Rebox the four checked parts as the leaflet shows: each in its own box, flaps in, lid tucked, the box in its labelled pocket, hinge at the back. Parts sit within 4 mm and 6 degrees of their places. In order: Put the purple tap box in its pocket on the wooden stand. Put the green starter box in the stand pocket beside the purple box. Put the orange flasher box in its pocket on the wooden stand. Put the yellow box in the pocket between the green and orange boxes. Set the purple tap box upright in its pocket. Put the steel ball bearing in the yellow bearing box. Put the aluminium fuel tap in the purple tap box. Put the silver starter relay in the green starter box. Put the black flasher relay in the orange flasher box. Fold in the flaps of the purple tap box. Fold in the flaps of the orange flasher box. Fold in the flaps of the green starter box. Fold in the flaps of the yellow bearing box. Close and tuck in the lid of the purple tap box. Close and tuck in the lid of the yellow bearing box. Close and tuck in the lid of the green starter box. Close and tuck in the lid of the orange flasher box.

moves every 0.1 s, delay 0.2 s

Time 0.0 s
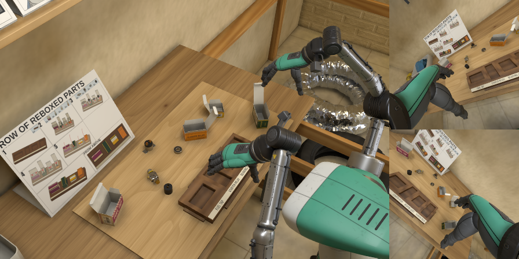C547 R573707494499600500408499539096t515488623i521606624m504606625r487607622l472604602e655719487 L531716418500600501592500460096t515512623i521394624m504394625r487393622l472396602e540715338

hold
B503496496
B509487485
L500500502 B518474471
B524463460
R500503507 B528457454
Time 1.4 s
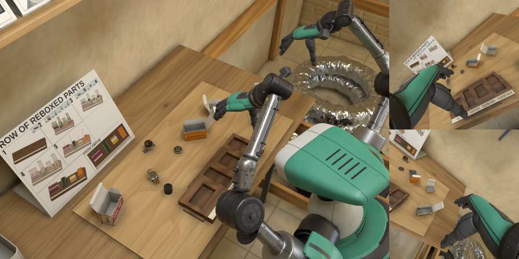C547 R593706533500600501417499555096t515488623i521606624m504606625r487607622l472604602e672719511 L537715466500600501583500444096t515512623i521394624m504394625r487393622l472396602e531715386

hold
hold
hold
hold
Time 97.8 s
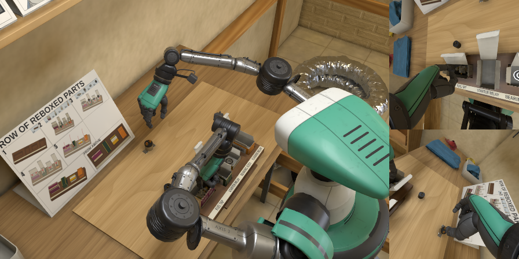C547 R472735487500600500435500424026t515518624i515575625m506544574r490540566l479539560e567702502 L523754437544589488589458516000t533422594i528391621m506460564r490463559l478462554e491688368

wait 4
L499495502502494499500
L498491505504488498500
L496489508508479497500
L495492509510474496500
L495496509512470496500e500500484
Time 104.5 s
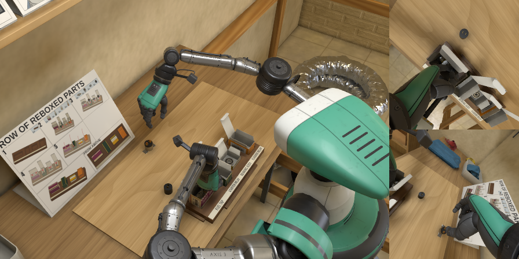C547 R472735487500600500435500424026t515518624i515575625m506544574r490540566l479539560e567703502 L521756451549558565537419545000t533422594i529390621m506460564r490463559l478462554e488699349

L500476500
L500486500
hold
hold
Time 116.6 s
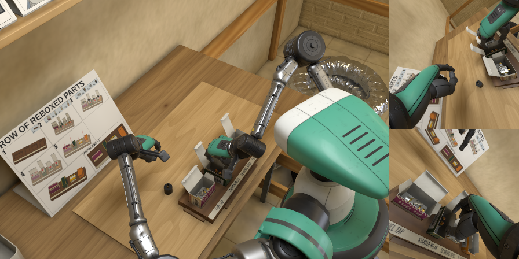C547 R523757458507598520418495557024t515520624i515573625m506544573r490540566l478540558e584673498 L469736442499600501475501403000t533422594i529390621m506460564r490463559l478462554e487713343

R500468500l501499501
R500456500
R500456500e520489500
R500466500
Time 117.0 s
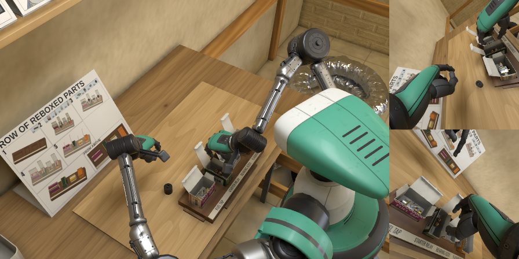C547 R523746458507598520418495557023t515520624i515573625m506544574r490540566l479539559e589671499 L469736442499600501475501403000t533422594i529390621m506460564r490463559l478462554e487713343

R500481500
R500492500
hold
hold
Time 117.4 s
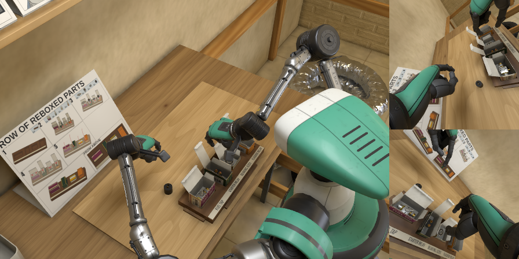C547 R523737458507598520418495557023t515520624i515573625m506544574r490540566l479539560e593669498 L469736442499600501475501403000t533422594i529390621m506460564r490463559l478462554e487713343

hold
B496493500
B489483500
B483473499
B482471499
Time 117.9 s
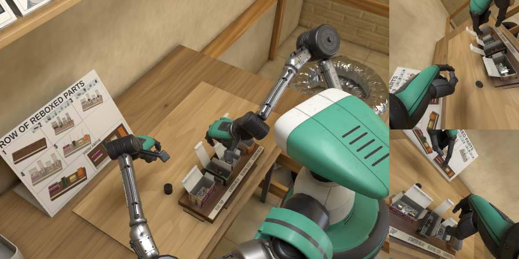C547 R525737459508598520418495557023t515520624i515573625m506544574r490540566l479539560e596669500 L470737442500600502475502403000t533422594i529390621m506460564r490463559l478462554e490713344

B485474499
B491485500
hold
hold
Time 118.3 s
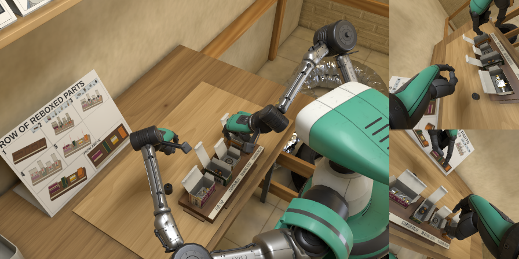C547 R538736465507598519418494557023t515520624i515573625m506544574r490540566l479539560e607669505 L484735449499600501474501403000t533422594i529390621m506460564r490463559l478462554e500713349

hold
hold
hold
hold
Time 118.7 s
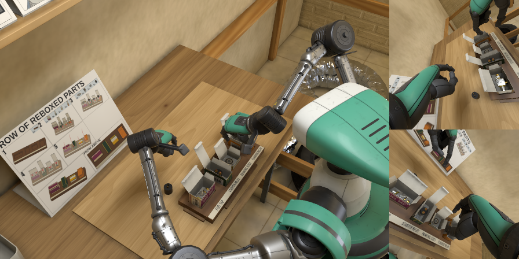C547 R536737464508598520418495557023t515520624i515573625m506544574r490540566l479539560e606669504 L482736448500600501474501403000t533422594i529390621m506460564r490463559l478462554e500713349

hold
hold
hold
hold
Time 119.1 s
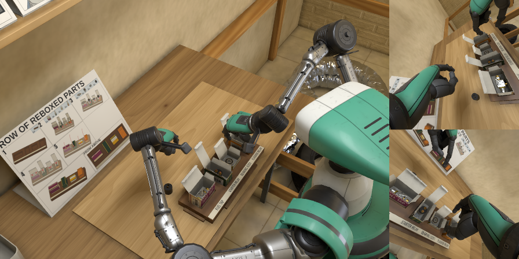C547 R536737464507598520418495557023t515520624i515573625m506544574r490540566l479539560e607669505 L482736448500600501474501403000t533422594i529390621m506460564r490463559l478462554e500713349

Lt500500501
Lt500511513i497501501m500500501
Lt496535527i492502502m500499504r500500501l500500501
Lt489570529i489504502m501499506r500498505l501500502
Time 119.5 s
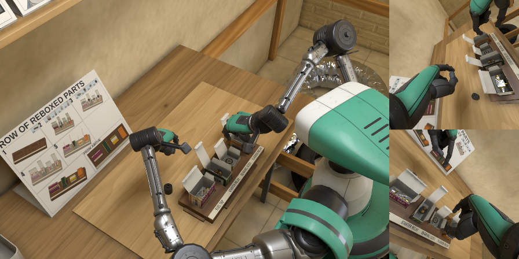C547 R537737465507598520418495557023t515520624i515573625m506544574r490540566l479539560e607669505 L482736448499600501474501403000t533424598i528390622m506460564r490463559l478462554e500713349

Lt486568517i490504501m501498508r500499505l501499504
Lt486553502m500497506
Lt492528495m500498504r500500502
Lr500499501
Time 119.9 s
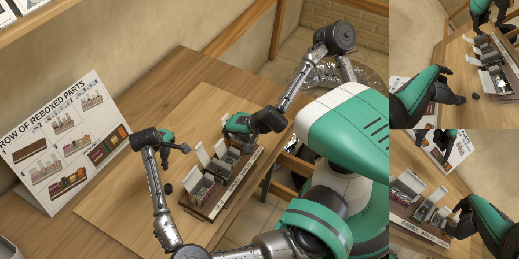C547 R537737465507598520418495557023t515520624i515573625m506544574r490540566l479539560e607669505 L482736448499600501474501403058t519499626i516394623m506458573r490462563l479462558e500713349

Lr500499501l500499501
Lr500499501
Lr500499501
Lr500499501
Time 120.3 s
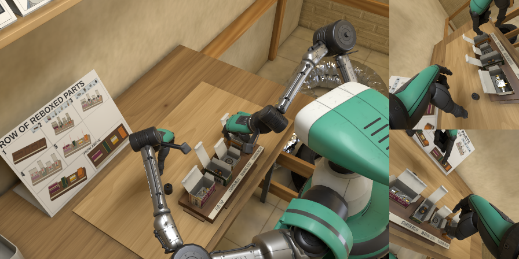C547 R536737465507598520418495557023t515520624i515573625m506544574r490540566l479539560e607669505 L482736448499600501474501403072t515512623i515394623m506457574r490460565l478461559e500713349

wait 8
R501499506499492500500t500497500i500503500 L501509500501500501500t500491502i500510502
R502498514498483501500t500492500i500509500 L501520500502500503500t500485502i500515502
R503497531496473501500t500486500i500514500 L501534500503500507500t500483501i500517501
R503496545495467500500t500487500i500513500 L502541500505500510500t500488500i500513500
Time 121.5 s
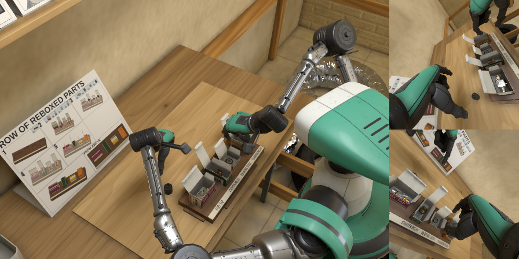C547 R536736466506598519414495551026t515518624i515575625m506544574r490540566l479539560e611671509 L482738448499600502474502403064t515507624i515400625m506457574r490460566l478461559e500714348

R504497557494463500500e568557547 L503544500506500510500t500489500i500513500
R504497561494462500500e565556533 L503541500506501509500i500511500
R503497562495462499500 L501531499504501507500t500493500i500504500m500500499r500500499
R502497561496463498500 L500522499502500505500t499500500i500501500m500499500r500500501
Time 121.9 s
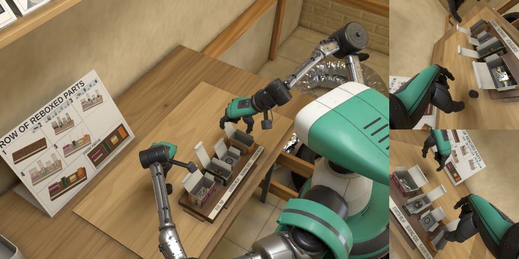C547 R537735484498599513400497509047t515505625i515590625m506544574r490540566l479539560e635691527 L482754448486599509474505404037t516490624i515419625m506457574r490460566l478461559e502721341

R502497562496462498500 L499512499t500497500i500502500m500499500r500500501
R502498563496461498500e495523507 Lt500497500m500500501
R502500561496461497500e478514506 Lt500496500
R501502553497462496500e466505504 Lt500498500i500502500m500501500
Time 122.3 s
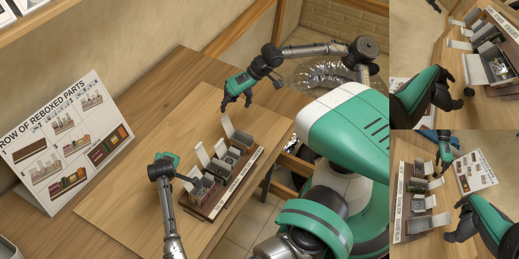C547 R539734508495600505409498459048t515504624i515590625m506544574r490540566l479539560e642704531 L482762448481597511473506404031t515486625i515423625m506456574r490460566l478461559e503722339

R500502538498468497500e467499501 L500500500t500495499i500506499m500500497r500500498l501500498
R500502521499477498500 Lt500500499i499500500m500500499r500500499l501500500
R500501508500487498500 Lt500499500i500498500m500500501
Lr500500501
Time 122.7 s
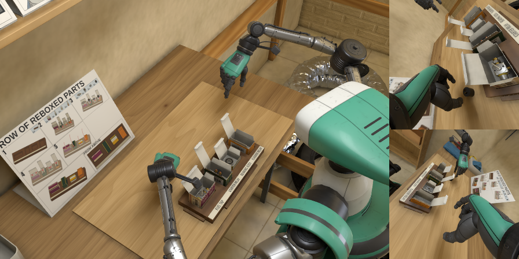C547 R539735527498600499438498422048t515504624i515590625m506544574r490540566l479539560e631705532 L482762448481597511473506404024t515481624i515428625m506456573r490460565l479461558e503722339

hold
hold
L500508500500499499500
R500500500 L499516500500498499500
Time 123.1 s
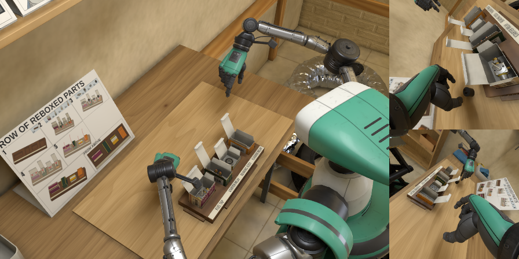C547 R539735528499600499443499418048t515504624i515590625m506544574r490540566l479539560e629705531 L482762448481597511473506404026t515482624i515425625m506457575r490460566l479461559e503722339

L499523499499498499500
L500524499500498499500
L501521500e500502500
L500515500
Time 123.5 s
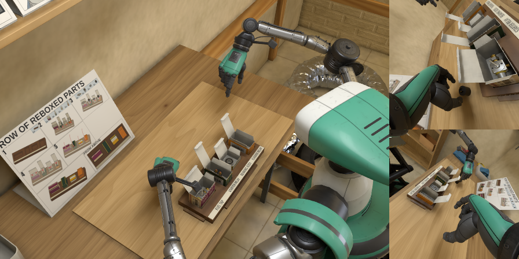C547 R539735528499600499443499418048t515504624i515590625m506544574r490540566l479539560e628705531 L482770448482598510476506403026t515481624i515425625m506457575r490460566l479461559e503725339

L500507500
hold
hold
Lt500497500i500502500
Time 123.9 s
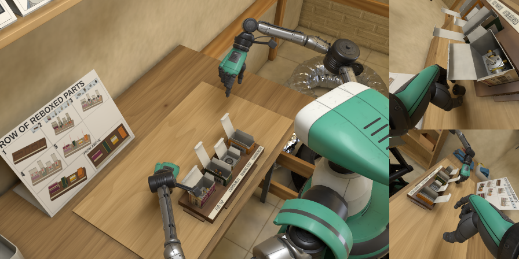C547 R539735528499600499443499418048t515504624i515590625m506544574r490540566l479539560e628705531 L482774448482598511476506403026t515481624i515425625m506457575r490460566l479461559e503725339

Lt500495500i500504500
Lt500495500
Lt500496500i500504500
Lt500496500i500504500
Lt500496500
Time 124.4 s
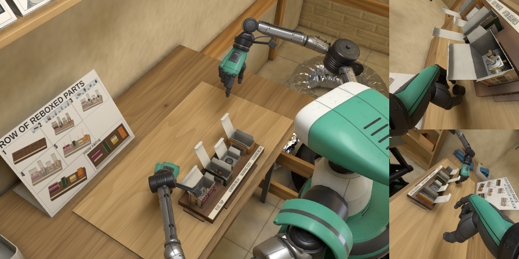C547 R539735528499600499443499418048t515504624i515590625m506544574r490540566l479539560e628705532 L482774448482598511476506403019t515476624i515429625m506457575r490460566l479461559e503725339

Lt500496500i500504500
Lt500496500i500504500
Lt500499500i500501500
Lt500495499i500504499m500500498r500500498l500500499
L500499500t500494498i500505498m500500497r500500497l500500497
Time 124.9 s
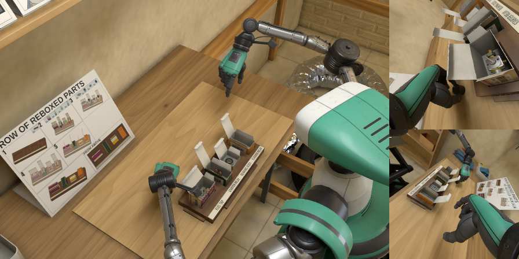C547 R539735528499600499443499418048t515504624i515590625m506544574r490540566l479539560e628705531 L482774448482598511476506403014t516473625i515432625m506457574r490460566l479461559e503725339

L500493500t500493498i501507498m500500497r500500497
L500484500i501506499m500500497r500500497l500500498
L500475500m500500497r500500497l500500498
L500472500m500500497r500500497l500499498
L500476500m500500497l501499498
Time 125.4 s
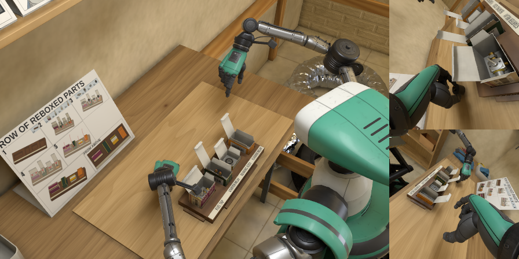C547 R539735528499600499443499418048t515504624i515590625m506544574r490540566l479539560e628705531 L482769448482598511476506403013t515472624i515432625m507456570r490460562l479461556e503724339

L500484500499500500500
L500492500m500500497r500499498l500499498
hold
hold
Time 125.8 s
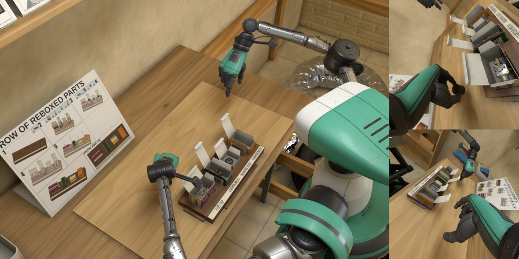C547 R539735528499600499443499418048t515504624i515590625m506544574r490540566l479539560e628705531 L482762448482598510476506403013t515472624i515432625m507456567r490460559l479459553e503722339

hold
L502489500500498500500
L504476502500496500500
L510459507500491500500
L517450513500487500500e496479512
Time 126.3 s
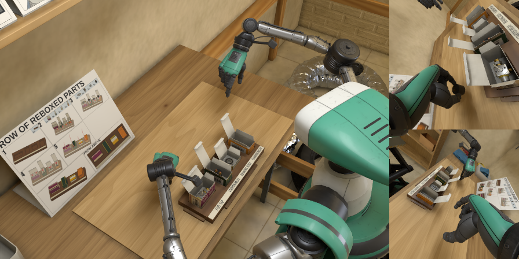C547 R539735528500600499443499418048t515504624i515590625m506544574r490540566l479539560e628705532 L482759448482598510478506403013t515472624i515432625m507456565r490459558l478459552e503721339

L528447520500483500500e495473518
L536452526500480500500
L544461532500478500500
L549470535500476500500
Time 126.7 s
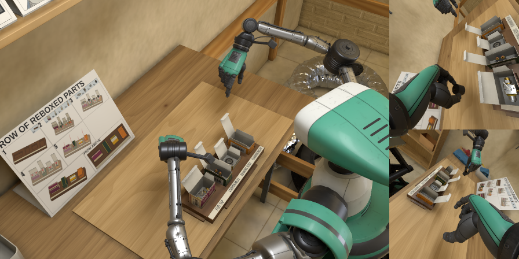C547 R539735528500600499443499418048t515504624i515590625m506544574r490540566l479539560e628705531 L490740454481598506496506400013t515472624i515432625m507456565r490459558l478459552e501711346

L552480537500475500500
L554488539500475500500e505465563
L555497540500475500500e512467569
L555504539500475500500e520471573
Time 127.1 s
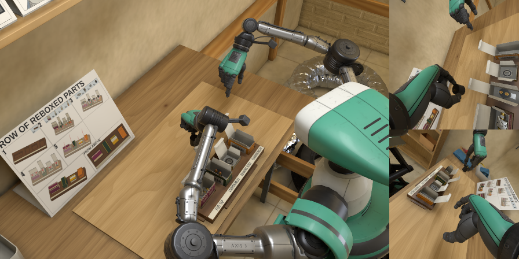C547 R539735528500600499443499418048t515504624i515590625m506544574r490540566l479539560e628705532 L510730467480598499529505404013t515472624i515432625m507456565r490459558l478459552e500699368

L553515538500475500500e527479574
L550522536500476500500
L545534533500477500500
L540542528500479500500
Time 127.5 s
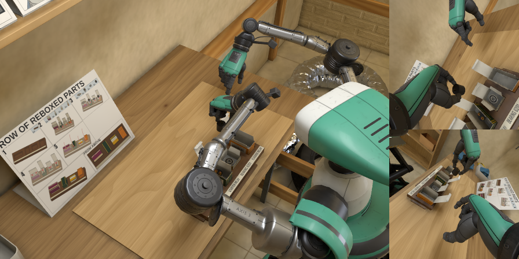C547 R539735528499600499443499418048t515504624i515590625m506544574r490540566l479539560e628705532 L531733482481598492559504420013t515472624i515432625m507456565r490459558l478459552e510690397

L529548520500482500500
L519548513500486500500
Re500499500 L509538506501491500500e507526521
L504525502501496500500e501521511
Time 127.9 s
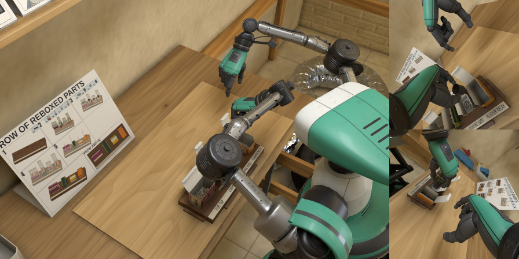C547 R540735529499600499443499418048t515504624i515590625m506544574r490540566l479539560e628705532 L545750492484598486579504439013t515472624i515432625m507456565r490459558l478459552e521696417

L501511500501498500500e498512503
hold
hold
hold
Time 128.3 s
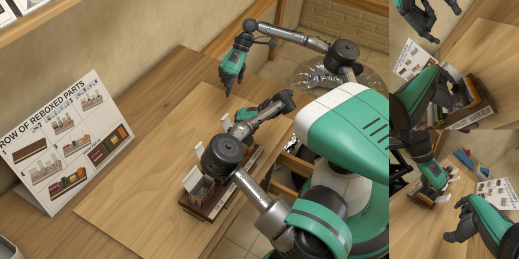C547 R539735528500600499443499418048t515504624i515590625m506544574r490540566l479539560e629705531 L547759493485598486583505444013t515472624i515432625m507456565r490459558l478459552e521701419

hold
L500508500500501500500
L501517500e497514502
L501524499e496524504
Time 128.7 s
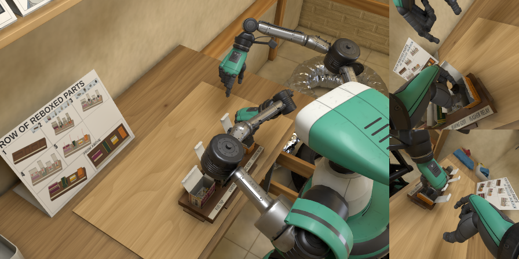C547 R539735528499600499443499418048t515504624i515590625m506544574r490540566l479539560e628705531 L547759493485598486583505444013t515472624i515432625m507456565r490459558l478459552e521702419

L501526499e495529503
L500522499e497526503
L500516500t501496499i500505499m500499500r500499500e498518501
L500508500t500499500i500502500m500499500e499510501
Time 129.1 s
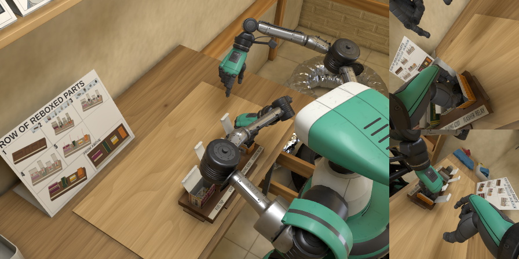C547 R539735528499600499443499418048t515504624i515590625m506544574r490540566l479539560e629705531 L548768493485598486582504443013t515472624i515432625m507456565r490459558l478459552e519712421

Lt500501500i500499500m500501500r500501500
Lt500501500m500501500r500501500
Lt500502500i500498500
Lt500503500i500497500
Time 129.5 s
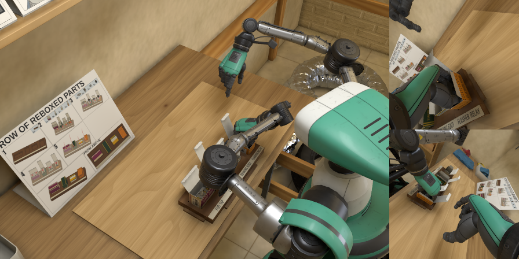C547 R539735528499600499443499418048t515504624i515590625m506544574r490540566l479539560e628705531 L547772493485598486582505443014t515473624i515431625m507456565r491459558l478459552e519714421

Li500498500
hold
Lt500503500
Lt500504500
L501499500t500505500i501497500
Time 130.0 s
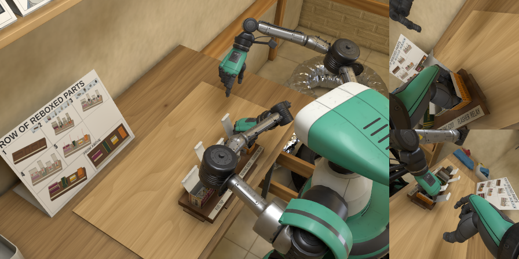C547 R539735528499600499443499418048t515504624i515590625m506544574r490540566l479539560e628705531 L547771493485598486582505443015t515474624i515430625m507457565r491459558l478459552e519714421

L501493500t500507500i501495500
L501485499
L500476499t499508501i499493501
L500472500i499499500m500500502r500500502l500501501
L500476500t500500501i499502500m500500505r500500504l501502503
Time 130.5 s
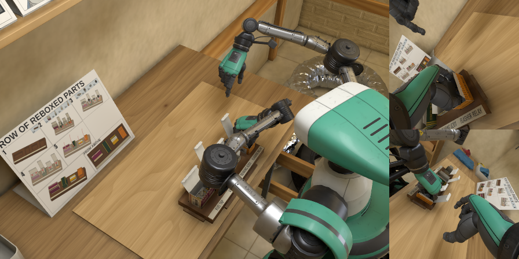C547 R539735528499600499443499418048t515504624i515590625m506544574r490540566l479539560e628705531 L548766493485598487582505443024t515480624i516425625m507457565r491459558l478459552e519712420

L500484500t500498500m500500506
L500492500i500501500m500500506r500501503l501502503
Lr500501503l500500502
Ll500500502
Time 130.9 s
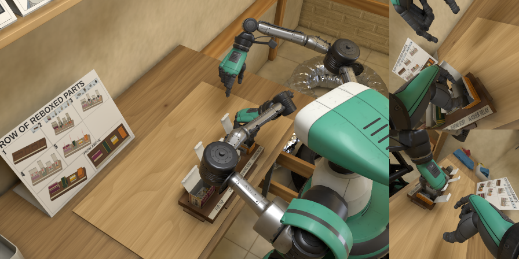C547 R539735528499600499443499418048t515504624i515590625m506544574r490540566l479539560e628705531 L548759493485598487582505443023t515480624i515427625m507457572r491460562l479461556e519710420

Lm500499501l500500502
Lr499499501
L498496497500505500500t500506500i500494500r499499501l500500502
L495489492500512500500t500512500i500489500r500499501
R501502494 L488483481500521500500t500516500i500484500r500500501e474489466
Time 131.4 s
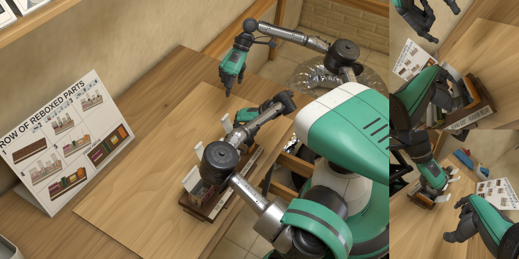C547 R539735529499600499443499418048t515504624i515590625m506544574r490540566l479539560e628705531 L547759493485598487581505442025t515481624i515425625m507456574r490460565l479461559e519709420

R503506485501499501500 L479482467500529499500t500518500i500483500e462491444
R507511472502500503500 L472484454500535499500t500518500i500485500e455498422
R510516458503500504500 L467489446499538498500t500516499i500487499e457509404
R512518449503500505500 L464493442499540498500i500491498e470517395
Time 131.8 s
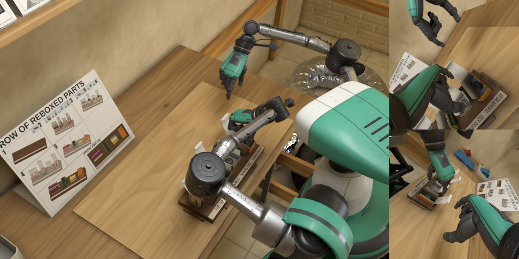C547 R540738523498600501444499417048t515504624i515590625m506544574r490540566l479539560e632706532 L540753482482598493555504417058t515503625i515404626m507456574r490460566l479461560e505706400

R513519444503500506500 L462495441499540499500t500504499e485520389
R514521446503500506500 L463498441499540499500
R513523453503500506500 L465499443498539499500
R510523465503500505500 L466501447498538499500
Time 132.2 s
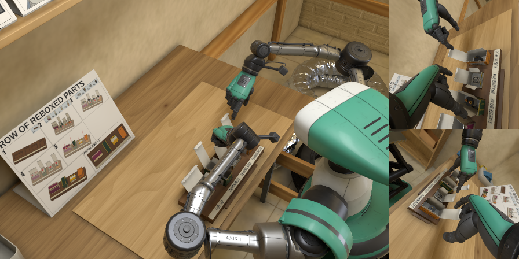C547 R545746503491599506444500417048t515504624i515590625m506544574r490540566l479539560e642709532 L525750460481598502503503400071t515512623i515395624m507456574r490460566l479461560e498714358

R506521478502500504500 L468502453498537499500
R502516489 L474503463498533499500
R500508497500500501500 L484502477499525499500
L492502489499516499500
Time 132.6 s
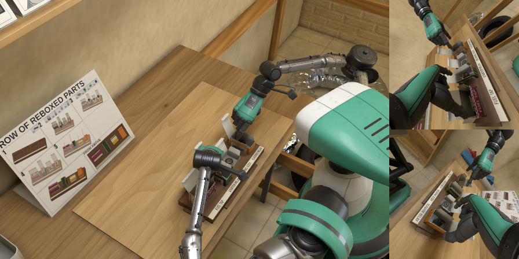C547 R547754492485598509444499417048t515504624i515590625m506544574r490540566l479539560e645712532 L513751441484598510455501410072t515512623i515395624m507456574r490460566l479461560e505720334

hold
L499500499499502499500
hold
hold
